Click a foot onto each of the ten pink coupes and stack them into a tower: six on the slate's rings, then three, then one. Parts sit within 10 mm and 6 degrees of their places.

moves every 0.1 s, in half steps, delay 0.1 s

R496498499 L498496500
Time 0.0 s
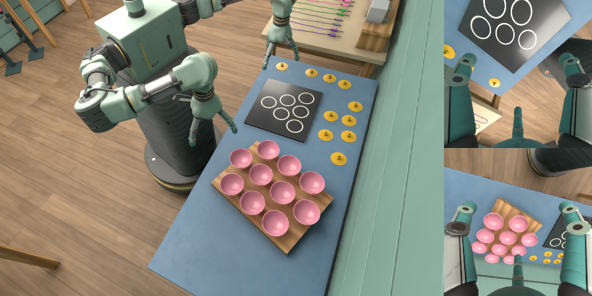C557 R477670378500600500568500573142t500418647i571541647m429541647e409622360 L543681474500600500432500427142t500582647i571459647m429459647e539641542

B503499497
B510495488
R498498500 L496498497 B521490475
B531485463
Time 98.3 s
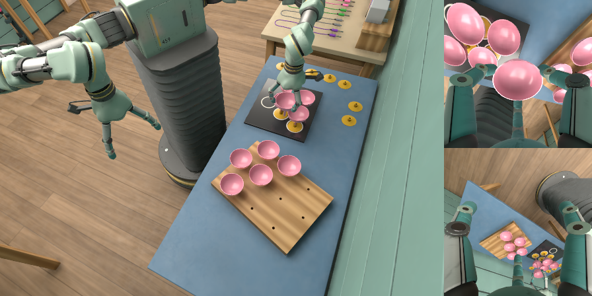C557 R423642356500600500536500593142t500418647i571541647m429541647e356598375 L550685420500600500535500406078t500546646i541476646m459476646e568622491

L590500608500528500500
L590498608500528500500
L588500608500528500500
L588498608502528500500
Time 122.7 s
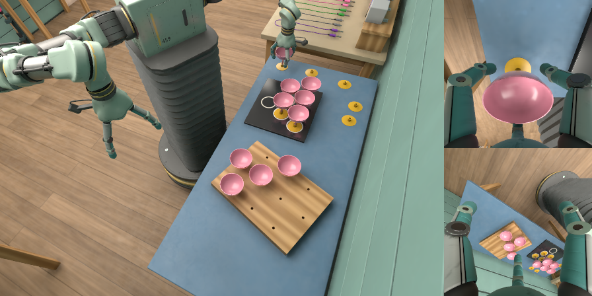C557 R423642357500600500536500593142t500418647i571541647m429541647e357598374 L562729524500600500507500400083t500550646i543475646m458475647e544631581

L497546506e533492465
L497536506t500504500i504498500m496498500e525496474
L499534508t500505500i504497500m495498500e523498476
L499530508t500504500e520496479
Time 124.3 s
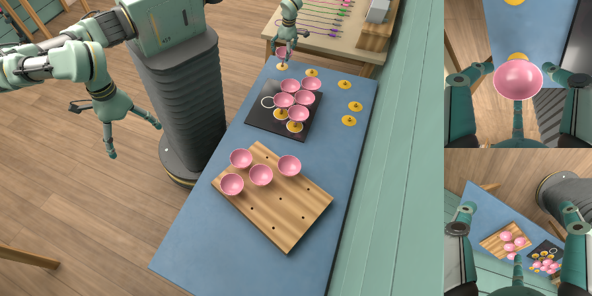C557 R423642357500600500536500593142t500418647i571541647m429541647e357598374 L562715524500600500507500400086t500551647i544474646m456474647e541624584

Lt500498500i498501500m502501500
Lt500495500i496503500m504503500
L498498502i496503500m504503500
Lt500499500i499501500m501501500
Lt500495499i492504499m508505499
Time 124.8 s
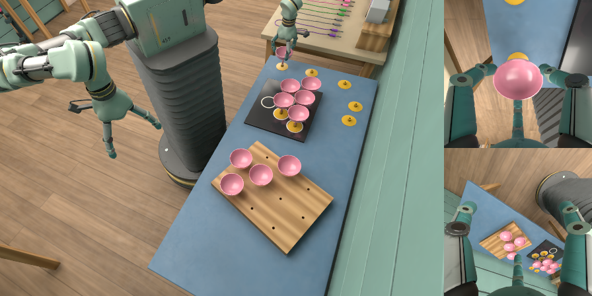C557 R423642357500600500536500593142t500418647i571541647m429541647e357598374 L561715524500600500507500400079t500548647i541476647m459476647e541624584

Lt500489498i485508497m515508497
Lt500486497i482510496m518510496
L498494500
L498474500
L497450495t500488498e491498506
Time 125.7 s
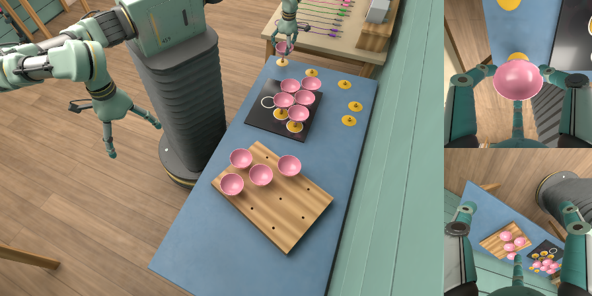C557 R423642357500600500536500593142t500418647i571541647m429541647e357598374 L559702517500600500507500400076t500546646i540477646m460477646e542624583

L455432388
L454434384
L452434385
L452434385
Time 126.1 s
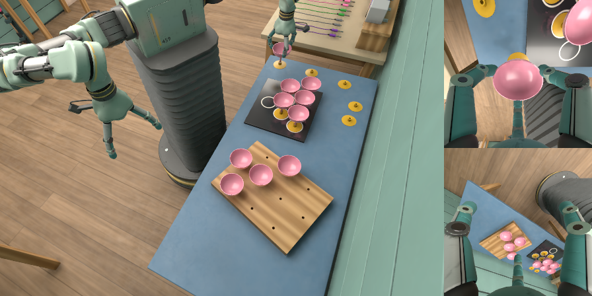C557 R423642357500600500536500593142t500418647i571541647m429541647e357598374 L552691498500600500507500400076t500546646i540477646m460477646e555626568

L452434385
L454436384
Re502502498 L453444382e561488344
L453458382
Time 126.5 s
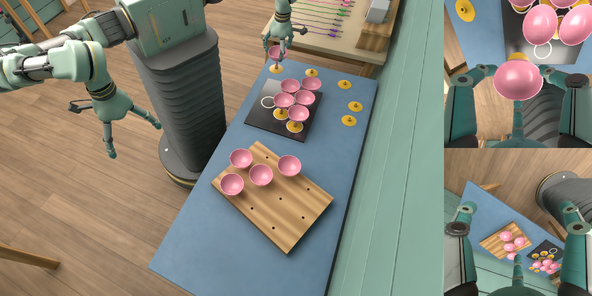C557 R423642357500600500536500593142t500418647i571541647m429541647e356598374 L544681479500600500507500400076t500546646i540477646m460477646e567626545

L455496392
L460536407
L471582436
L483606462
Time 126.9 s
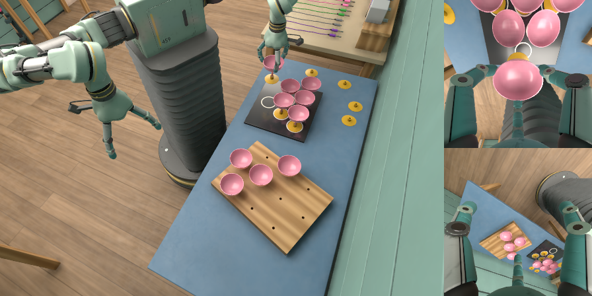C557 R423642356500600500536500593142t500418647i571541647m429541647e356598374 L537684462500600501507501400076t500546646i540477646m460477646e572628524

L492602486
L498582498
L500550502
L500524502
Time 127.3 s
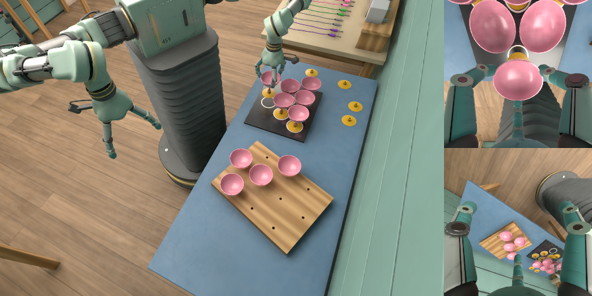C557 R423642357500600500536500593142t500418647i571541647m429541647e356598375 L537699460500600500507500400076t500546646i540477646m460477646e571635521

hold
hold
hold
hold
L500520502
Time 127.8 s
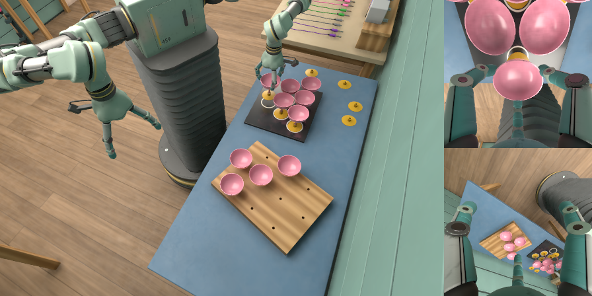C557 R423642357500600500536500593142t500418647i571541647m429541647e356598374 L537700460500600500507500400076t500546646i540477646m460477646e571636521

L498542502
L497560504
L498558502
L500544502
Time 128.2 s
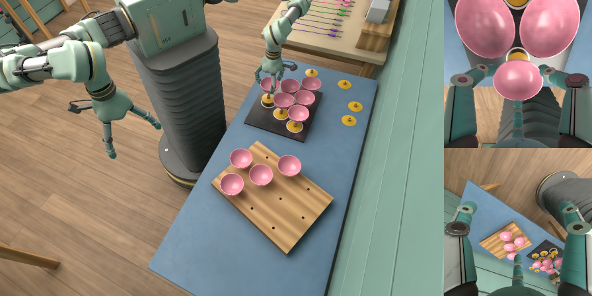C557 R423642357500600500536500593142t500418647i571541647m429541647e356598374 L537708461500600500507500400076t500546646i540477646m460477646e571640521

L500528502
hold
hold
hold
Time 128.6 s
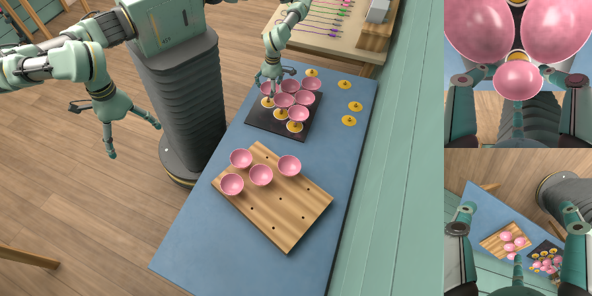C557 R423642357500600500536500593142t500418647i571541647m429541647e356598374 L537712461500600500507500400075t500546646i539477646m460477646e570642521

Lt500491499i487508498m514507498
Lt500497500i496503500m505502500
Lt500501500i501500500m499500500
Lt500502500i502499500m498499500
Lt500503500i502498500m497499500
Lt500504500i503498500m497498500
Li503498500m497498500
hold
L498494502t500503500i503498500m497498500
L498474502t500504500i503498500m497498500
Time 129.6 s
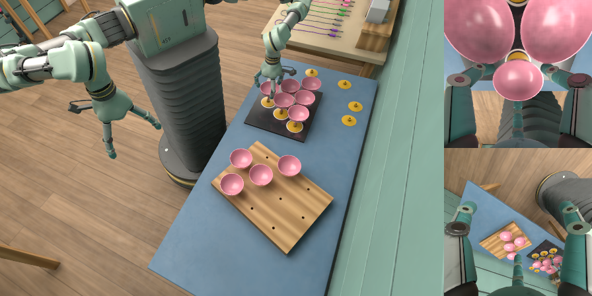C557 R423642357500600500536500593142t500418647i571541647m429541647e356598374 L537712461500600500507500400088t500552646i545474646m455474646e570642521

L496452497t500503500i503499500m497499500
L491438480500498500500
L482438456
L468458421
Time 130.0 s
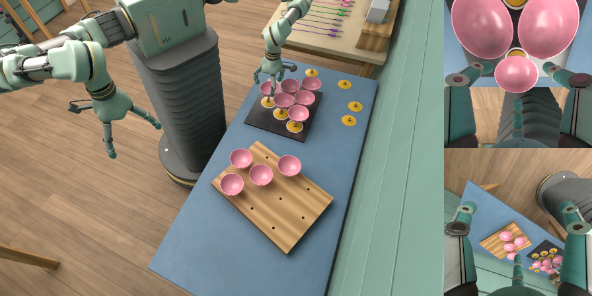C557 R423642357500600500536500593142t500418647i571541647m429541647e356598375 L535704458500600500508500400093t500555646i547473646m453473646e571638518

L457480392500498500500
L447498377
L445504370500496500500
L443506368
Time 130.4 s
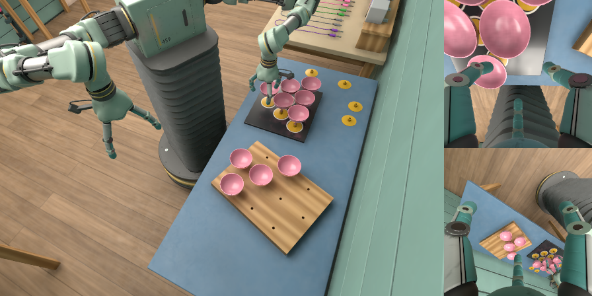C557 R423642356500600500536500593142t500418647i571541647m429541647e356598374 L528702439500600501509501400093t500555646i547473646m453473646e569640496

L443506368
L445506368498498500500
L445506370
L447504370498498500500
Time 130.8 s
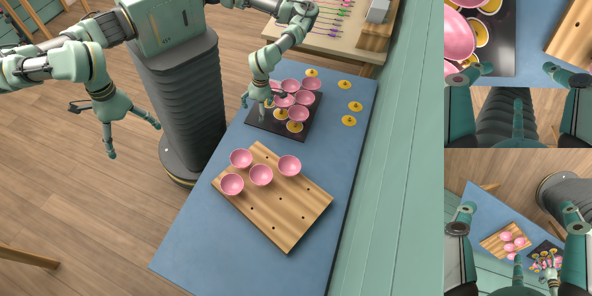C557 R423642356500600500536500593142t500418647i571541647m429541647e356598375 L519704417500600501510501401093t500555646i547473646m453473646e560642474

L445504370498498500500
L447504368
L445506370498498500500
L447506370498496500500
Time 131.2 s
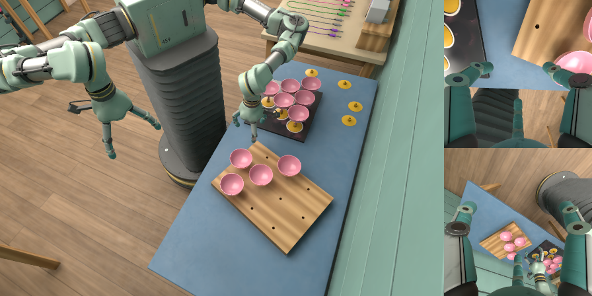C557 R423642356500600500536500593142t500418647i571541647m429541647e356598375 L510705395500600501511501401093t500555646i547473646m453473646e547642454

L447506377
L456504394
L468502421
L482500454
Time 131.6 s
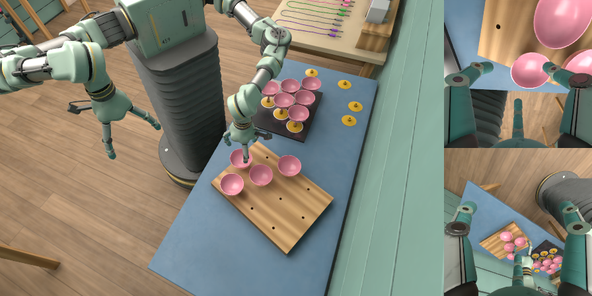C557 R423642356500600500536500593142t500418647i571541647m429541647e356598375 L502706376500600501513501401093t500555646i547473646m453473646e531641440

L492498478
hold
hold
hold
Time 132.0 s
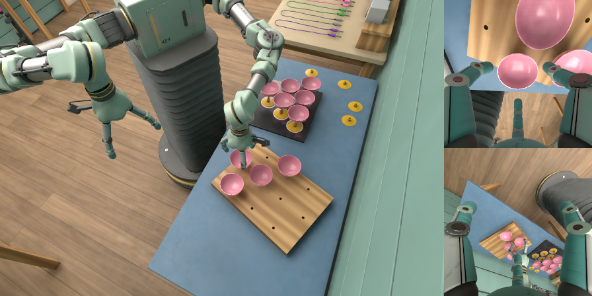C557 R423642357500600500536500593142t500418647i571541647m429541647e356598375 L501707373500600500513500401093t500555646i547473646m453473646e528641438

hold
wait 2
L501496504
L503496507
hold
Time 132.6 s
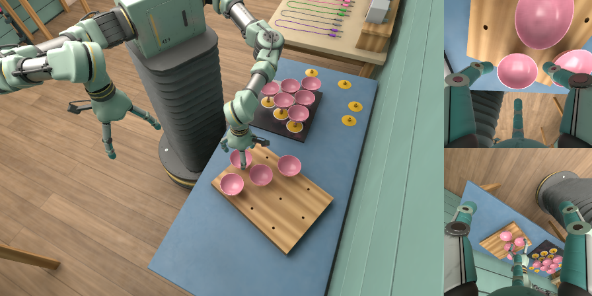C557 R423642356500600500536500593142t500418647i571541647m429541647e356598375 L501707373500600500513500401093t500555646i547473646m453473646e528641438

hold
hold
hold
L501514504
L501532504
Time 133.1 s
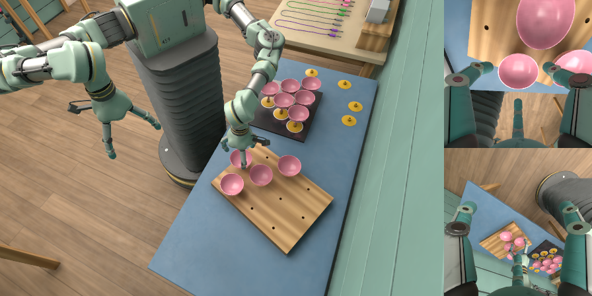C557 R423642356500600500536500593142t500418647i571541647m429541647e356598375 L501706373500600500513500401093t500555646i547473646m453473646e528641439

L501544504500498500500
L499544504
L499530504
hold
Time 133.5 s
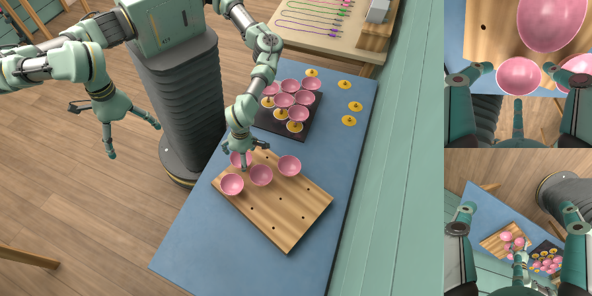C557 R423642356500600500536500593142t500418647i571541647m429541647e356598375 L501713373500600500514500401093t500555646i547473646m453473646e527646439

hold
Lt500495500i496502500m504502500
Lt500493500i494503500m506503500
Lt500495500i494503500m506503500
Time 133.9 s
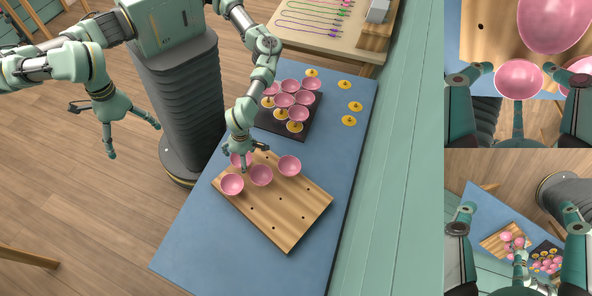C557 R423642356500600500536500593142t500418647i571541647m429541647e356598375 L501715373500600500514500401089t500552646i546474646m454474646e527646439

Li498502500m502501500
Lt500495500i496503500m504503500
Li496503500m504503500
Lt500499500i499501500m501501500
Lt500495499i492504499m508504499
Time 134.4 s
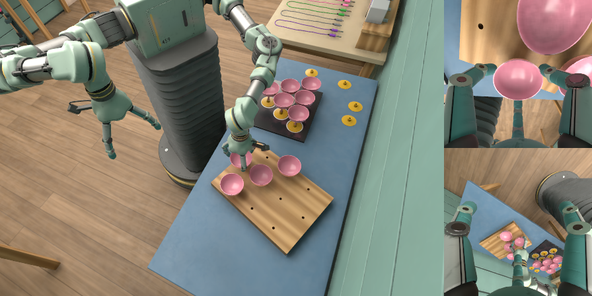C557 R423642356500600500536500593142t500418647i571541647m429541647e356598375 L501715373500600500514500401079t500547647i541476646m459476646e527646439

Lt500489498i485508497m515508497
Lt500486497i482510496m518510496
L502492502t500487498
L502474502i483510497
L502450502
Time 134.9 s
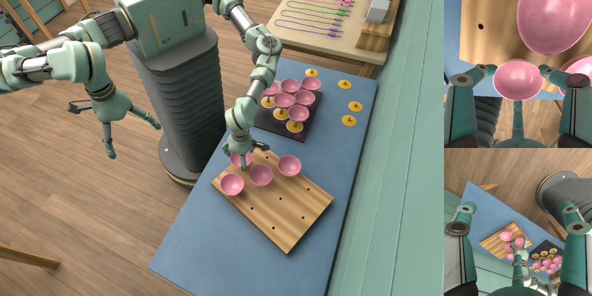C557 R423642356500600500536500593142t500418647i571541647m429541647e356598375 L501714373500600500514500401076t500546646i540477646m460477646e527646439

L501424504
L504404509
L514390525
L527386544
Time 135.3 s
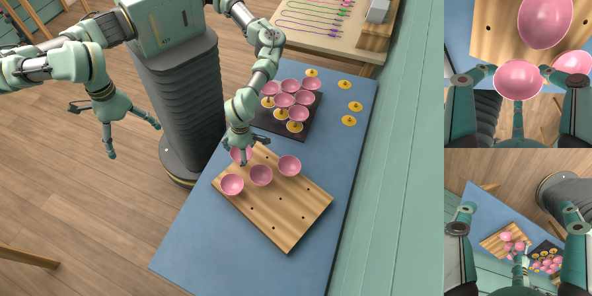C557 R423642356500600500536500593142t500418647i571541647m429541647e356598375 L502700374500600500513500401076t500546646i540477646m460477646e530637439

L546400569e572450550
L563424591e585464566
L576456609
L580478616
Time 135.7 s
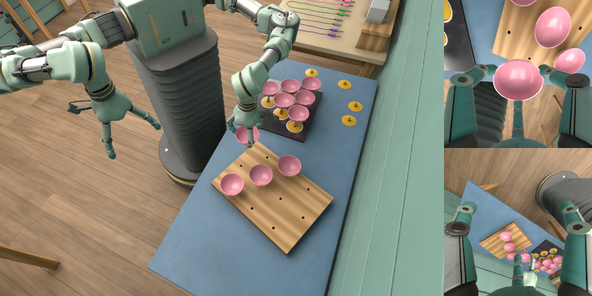C557 R423642356500600500536500593142t500418647i571541647m429541647e356599375 L511687387500600500514499401076t500546646i540477646m460477646e544629449

L580490618
L580494618
L580496618
L582498619
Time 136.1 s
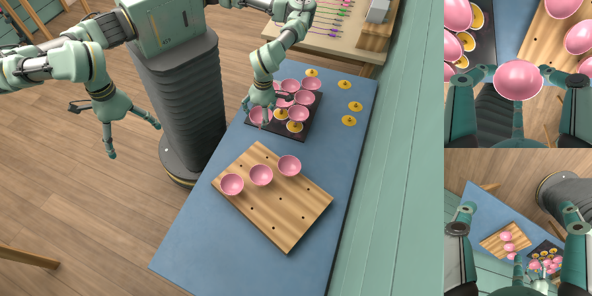C557 R423642356500600500536500593142t500418647i571541647m429541647e356599375 L524686406500600500514499401076t500546646i540477646m460477646e558629468

L582498621
L582498621
L582498621
L582498619
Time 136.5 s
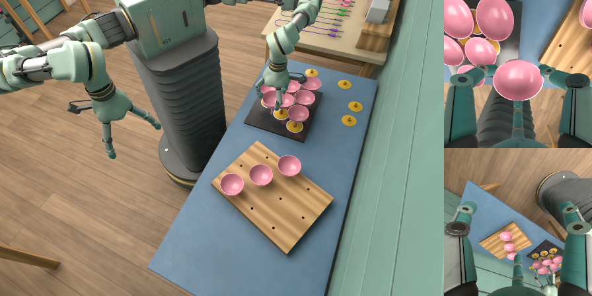C557 R423642356500600500536500593142t500418647i571541647m429541647e356599375 L538686425500600500514500401076t500546646i540477646m460477646e568628489

L582498619
L580496618
L580496618
L580496618
